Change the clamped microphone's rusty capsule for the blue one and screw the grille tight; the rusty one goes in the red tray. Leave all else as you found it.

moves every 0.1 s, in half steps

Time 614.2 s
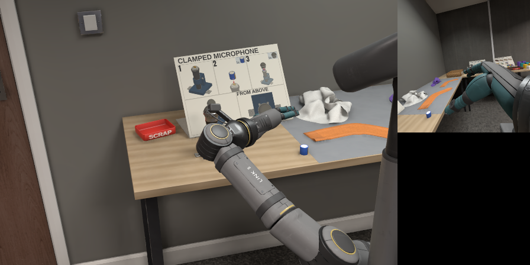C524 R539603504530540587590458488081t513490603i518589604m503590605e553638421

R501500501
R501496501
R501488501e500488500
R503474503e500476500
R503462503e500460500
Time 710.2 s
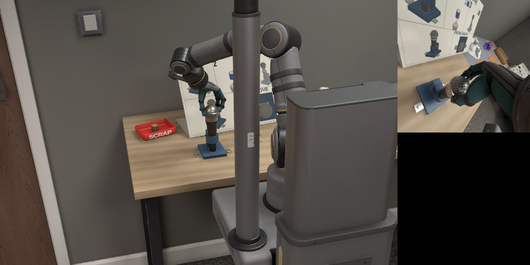C524 R502631592500600500582500557044t512511604i519567605m504568605e546563533

R502498500500544500500
R502498500498540500500t505533491
R502498498498536500500
R502498498500534500500t507533491i497479495m500486496e490520526
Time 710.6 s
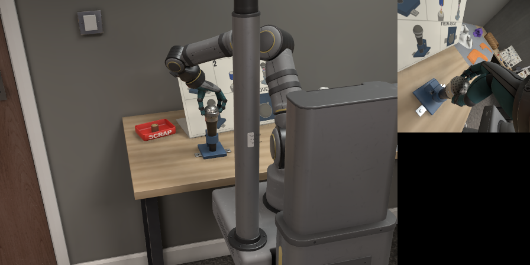C524 R502631592500600500593500536044t510511604i520567605m504568605e543566538

R502498498500534500500
R502498498500534500500
R502498498500536500500t507532492i498480496m500487497
R502498498500536500500e479514511
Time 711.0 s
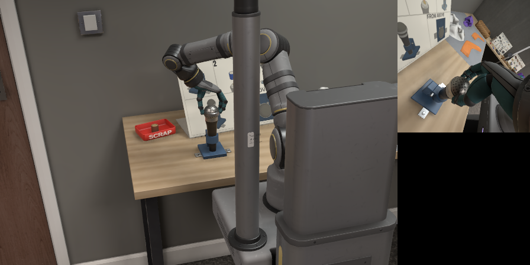C524 R502631592500600501599500516044t509511604i519567605m504568605e541570542

R502498498498536500500t509532492
R501498496498536500500t512532492e474508502
R501498496498534500500t514532492
R502498498500496500500t516532492i496481496e504500499
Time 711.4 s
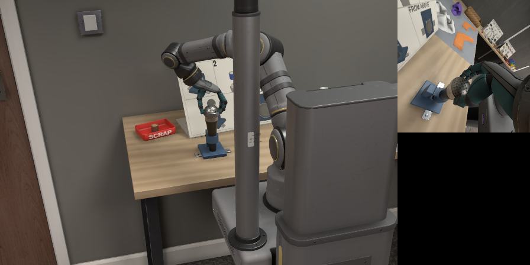C524 R503631593500600500600500497044t506511604i521566605m506569606e537571543

Rt517532492
hold
hold
hold
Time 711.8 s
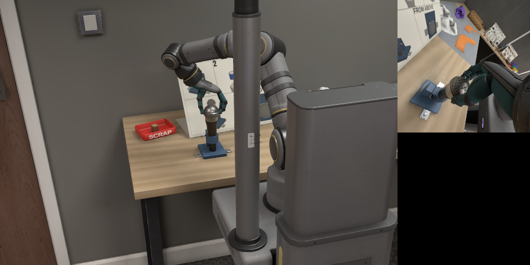C524 R503631592500600500600500505044t510510604i518567605m504567606e539571543

Rt510525495i499485497m500491498
R500498502500502500500t504509499i499495499m500497499
R500498500500496500500t500499500i500501500m500501500e495492491
R500500500500482500500t500499500i500501500m500501500e497484482
R500498500500444500500t500498500i500501500m500501500
R500500500498406500500t500498500i500501500m500502500
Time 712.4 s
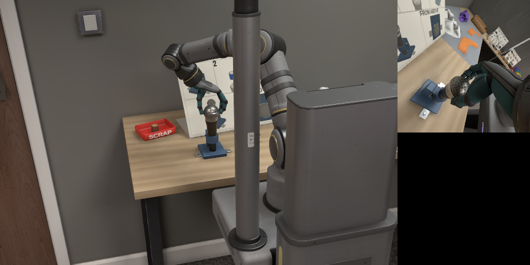C524 R502631592500600500599500516049t510508604i518570605m504570606e539568540

R502498500500378500500t501494500i500505500m500505500
R502498500500368500500t502492500i500509500m500508500
R502498500500366500500t502495500i500506500m500505500
R502500500500368500500t501499500i500501500
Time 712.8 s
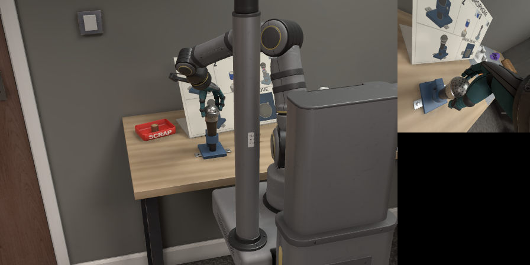C524 R502631592500600500560500580063t512501604i518577605m504576606e546558523

R502500498498376500500t501501500
R502500500500388502500
R500498502500398502500
R501496506503408504500
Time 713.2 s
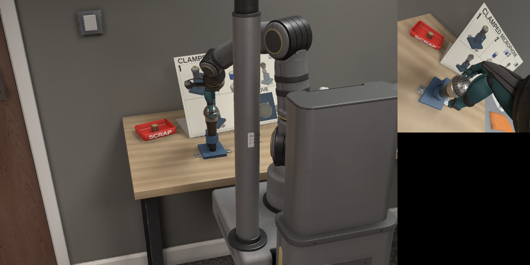C524 R502631591501600498493502600062t513502604i518576605m504577606e546554505

R501494506503412504500
R503496506500414502500
R501496504500412502500
R501498504500408502500
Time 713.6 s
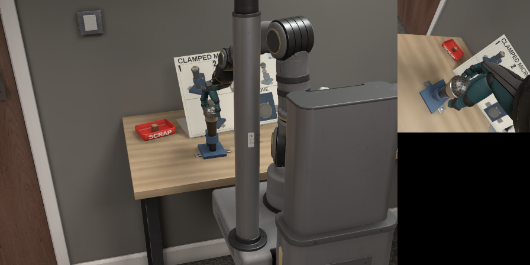C524 R503631592501600499444501583062t513502604i518576605m504577606e548554506

R498498502500416502500
R499498504502444502500
R500498502
R500498500500492502500
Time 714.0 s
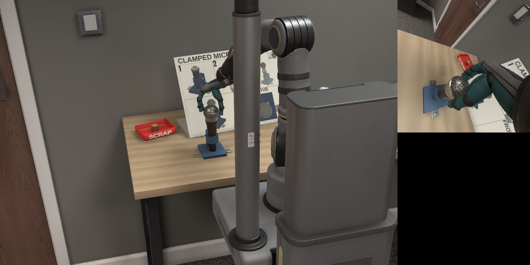C524 R502631592500600500417500556062t513502604i518576605m504577606e549555511

hold
hold
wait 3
R502502502
hold
